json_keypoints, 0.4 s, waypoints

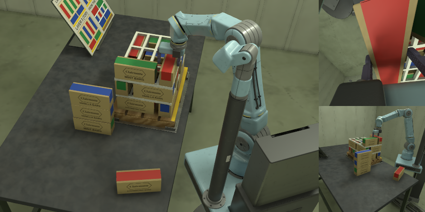R 461 162 1035, -1 0 -100, 51 86 0, 72. Base. Camera -735 663 2072, 66 -24 -71, -31 -95 3
{"arm": {"points": [461.8, 161.8, 1154.7, 437.4, 122.3, 1034.9, 484.3, 201.4, 1034.6]}, "base": [0.0, 0.0, 0.000]}

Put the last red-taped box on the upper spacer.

{"arm": {"points": [445.1, 182.8, 1217.9, 417.3, 145.3, 1098.2, 469.6, 221.0, 1097.7]}}
